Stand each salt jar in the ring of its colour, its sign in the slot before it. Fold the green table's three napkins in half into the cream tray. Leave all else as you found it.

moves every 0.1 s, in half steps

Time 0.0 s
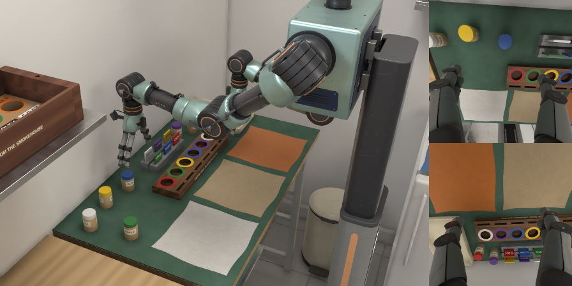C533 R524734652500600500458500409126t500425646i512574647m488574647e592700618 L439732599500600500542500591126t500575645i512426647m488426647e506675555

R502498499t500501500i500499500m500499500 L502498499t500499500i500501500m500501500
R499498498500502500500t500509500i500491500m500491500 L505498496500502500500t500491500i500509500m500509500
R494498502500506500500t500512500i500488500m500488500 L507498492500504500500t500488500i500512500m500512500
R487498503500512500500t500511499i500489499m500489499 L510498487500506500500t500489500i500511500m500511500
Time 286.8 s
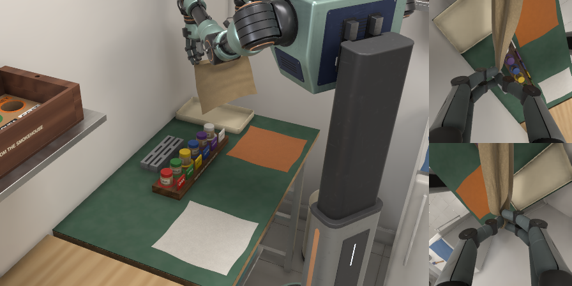C533 R531693717507598484450518585000t500499644i512510646m488513645e579641665 L487692691511599495550490414000t500499643i512488645m488489645e509650621

hold
hold
hold
hold
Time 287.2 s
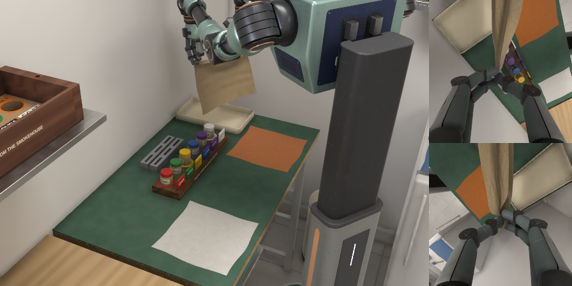C533 R531693717507598484450518585000t500499644i512510646m488513645e579641665 L486692691511599495550490414000t500499643i512488645m488489645e509650621

hold
hold
hold
hold
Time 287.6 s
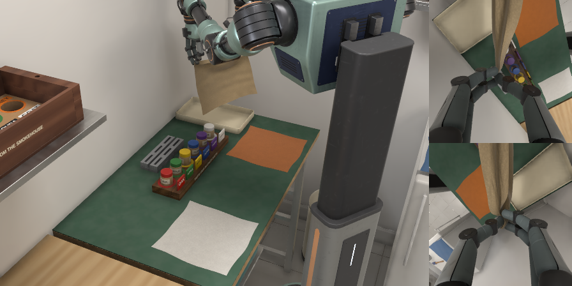C533 R531693717507598484450518585000t500499644i512510646m488513645e579641665 L486692691511599495550490414000t500499643i512488645m488489645e509650621

hold
hold
hold
hold
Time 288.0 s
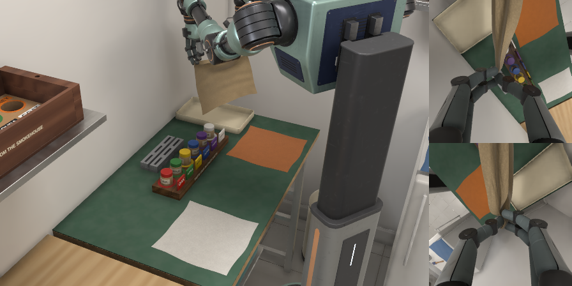C533 R531693717507598484450518585000t500499644i512510646m488513645e579641665 L486692691511599495550490414000t500499643i512488645m488489645e509650621

hold
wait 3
B504493503
B511482508
B520467514
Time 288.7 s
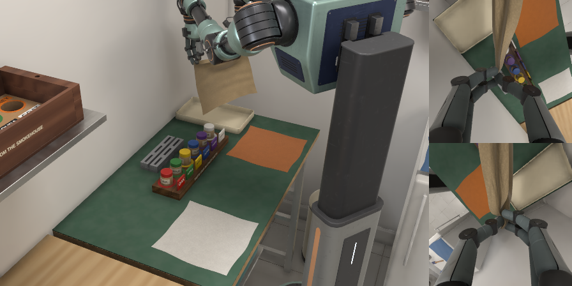C533 R530693718507598484449517584000t500499644i512510646m488513645e580641668 L486692691512599495551490415000t500499643i512488645m488489645e510650623

B526456518
B530450520
B530451520
B527456518
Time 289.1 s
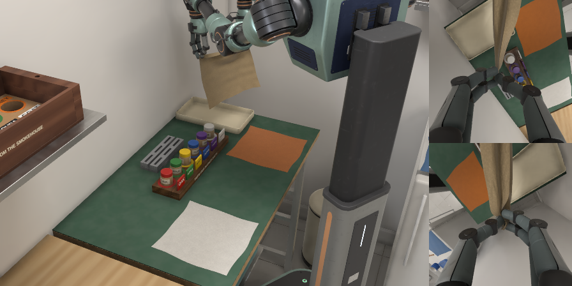C533 R535694736508598484444518581000t500499644i512510646m488513645e585641687 L492692708511599495556490418000t500499643i512488645m488489645e517649638

B521465515
B513479510
hold
hold
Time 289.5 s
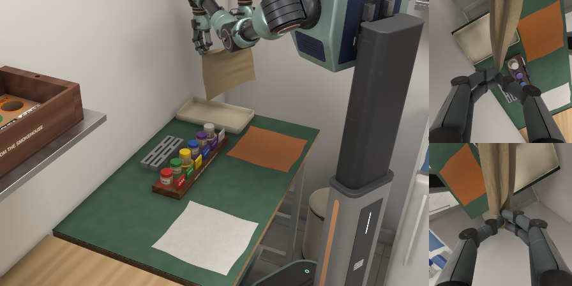C533 R535694745508598484442518579000t500499644i512510646m488513645e587642697 L493692715511599495558490419000t500499643i512488645m488489645e521650646

hold
hold
hold
hold
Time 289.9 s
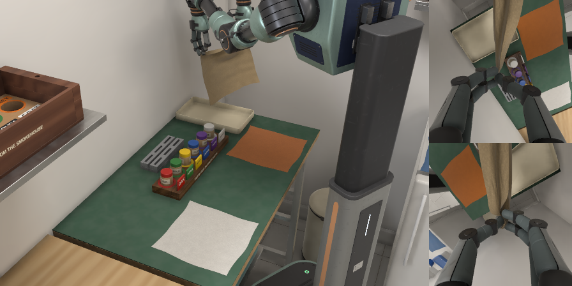C533 R534693742508598485442517580000t500499644i512510646m488513645e587641696 L492692712512599496558490419000t500499643i512488645m488489645e521650645

hold
hold
hold
hold
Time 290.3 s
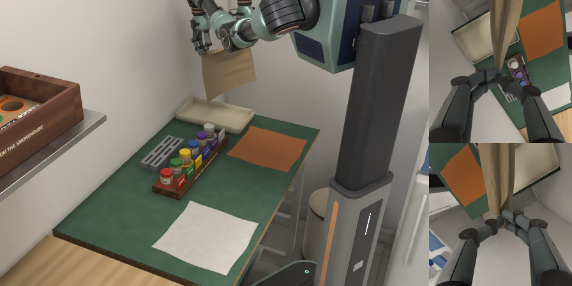C533 R534693744508598484442518580000t500499644i512510646m488513645e587642697 L492692714512599496558490419000t500499643i512488645m488489645e521650646

hold
hold
hold
hold
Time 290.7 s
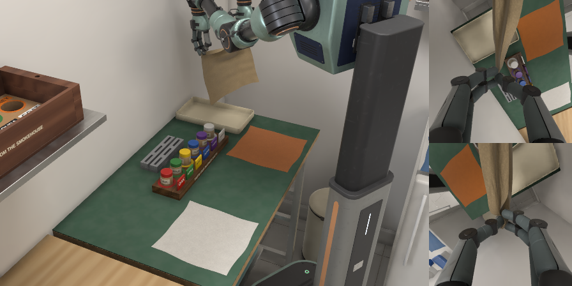C533 R534693743508598484442518580000t500499644i512510646m488513645e587641697 L492692714512599496558490419000t500499643i512488645m488489645e521650646

hold
hold
hold
hold
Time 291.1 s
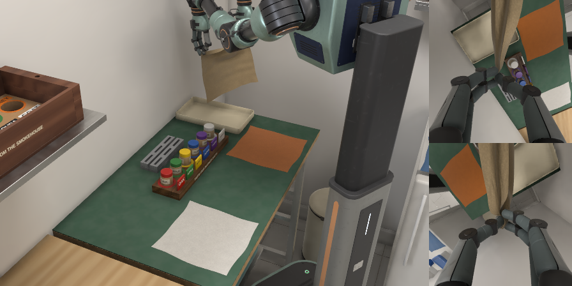C533 R534693743508598484442518580000t500499644i512510646m488513645e587641697 L492692714512599496558490419000t500499643i512488645m488489645e521650646

hold
hold
hold
hold
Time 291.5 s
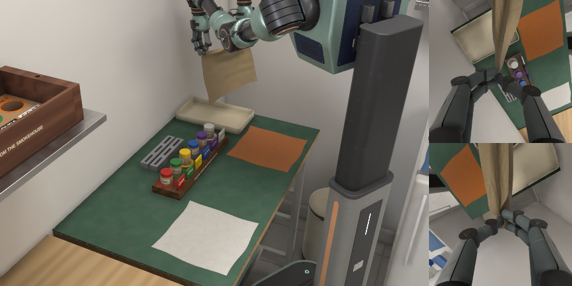C533 R534693743508598484442518580000t500499644i512510646m488513645e587641697 L492692714512599496558490419000t500499643i512488645m488489645e521650646

hold
hold
hold
hold
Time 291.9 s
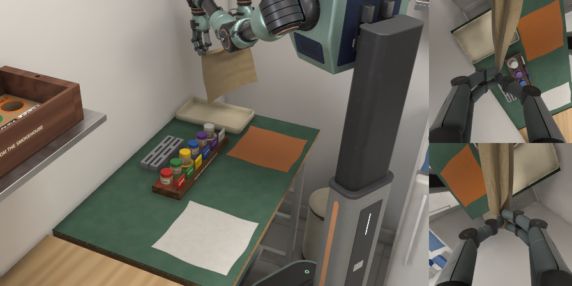C533 R534693743508598484442518580000t500499644i512510646m488513645e587641697 L492692714512599496558490419000t500499643i512488645m488489645e521650646

hold
hold
hold
R504498495499502498500 L500498497501502502500
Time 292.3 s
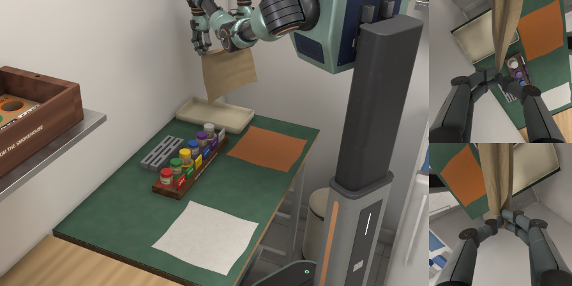C533 R534693743508598484442518580000t500499644i512510646m488513645e587641697 L492692714512599496558490419000t500499643i512488645m488489645e521650646

R504500492499506498500 L497500500501506502500
R503504488496510498500 L493502500502510503500
R502506483495512496500 L490502500502512506500
R501508482494516495500 L488504501503514508500
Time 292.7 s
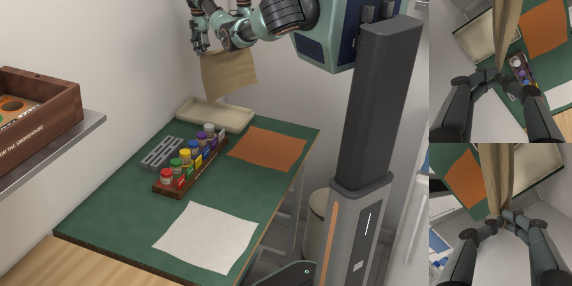C533 R534694742509598481447521582000t500499644i512510646m488513645e587641697 L491693714509600496553492416000t500499643i512488645m488489645e521650646

R501510479494518495500 L487506503505518506500
R502510476494518495500 L486506501505518506500
R501510474494518495500 L486506501503518508500
R502510473492520496500 L485506504503518508500i500512495
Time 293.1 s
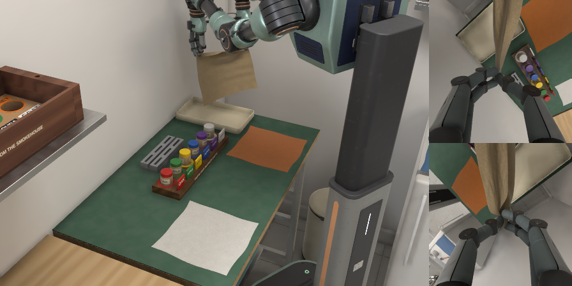C533 R533697738510596475459527587000t500499644i512510646m488513645e586640697 L487695715504600498543497410000t500499643i512488645m488489645e521650646

R501510474490520497500 L486506505504520505500
R502512476490518497500 L488506504502520503500
R501510474490518497500 L488506504502518503500
R499510473490520497500 L486506505502518503500
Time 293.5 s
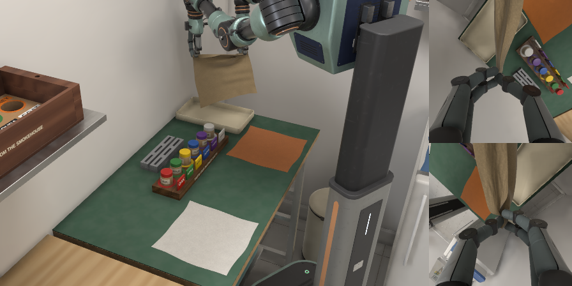C533 R533699734508595468470533590000t500499644i512510646m488513644e587640697 L485696717502600499531499405000t500499643i512489645m488489645e519648646

R499510473490520497500 L485506504502518503500
R498512474492518499500 L488506504501518502500
R498512474492518499500 L490506503501518502500
R498510474490518500500 L491504504503518500500
